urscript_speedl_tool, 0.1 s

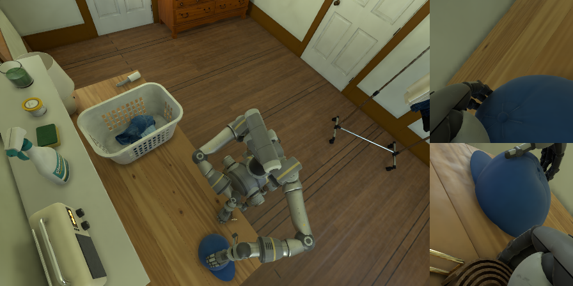R 245 1327 224, 0 100 0, -47 0 -88, 25, tips 13 13 104, 18 51 105, 3 50 105, -11 47 103, -23 47 92. L 200 1266 23, 0 100 0, 95 0 31, 81, tips 13 26 94, 18 -106 93, 3 -107 93, -11 -102 95, -24 -99 77. Camera 1347, 12 86 50, 99 -14 0

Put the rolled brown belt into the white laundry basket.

speedl(in_tool([0.000, 0.000, -0.005, 0.00, 0.00, 0.00]), a=5) # right
rq_move(223) # right
set_thumb([0.006, 0.015, -0.001]) # right
set_index([-0.004, -0.017, -0.007]) # right
set_middle([0.004, -0.012, -0.006]) # right
set_ring([0.004, -0.016, -0.004]) # right
set_little([0.000, 0.000, 0.000]) # right
speedl(in_tool([0.000, 0.000, 0.000, 0.00, 0.00, 0.00]), a=5) # left
rq_move(0) # left
set_thumb([0.000, 0.000, 0.000]) # left
set_index([0.000, 0.000, 0.000]) # left
set_middle([0.000, 0.000, 0.000]) # left
set_ring([0.000, 0.000, 0.000]) # left
set_little([0.000, 0.000, 0.000]) # left
